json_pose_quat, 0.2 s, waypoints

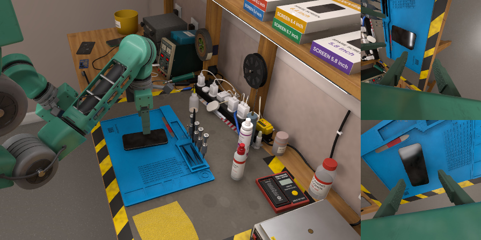R 374 -168 98, 0 0 -100, -41 -91 0, 80. L 221 -85 109, 51 -23 -83, -76 34 -55, 60. Base. Camera -8 -825 713, 49 61 -63, 78 -62 1
{"right": {"position": [0.374, -0.168, 0.098], "rotation": [0.000, -0.978, 0.208, -0.001], "gripper": 0.080}, "left": {"position": [0.221, -0.085, 0.109], "rotation": [0.157, -0.523, 0.802, -0.243], "gripper": 0.060}, "base": [0.000, 0.000, 0.000]}

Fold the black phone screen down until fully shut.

{"done": true}
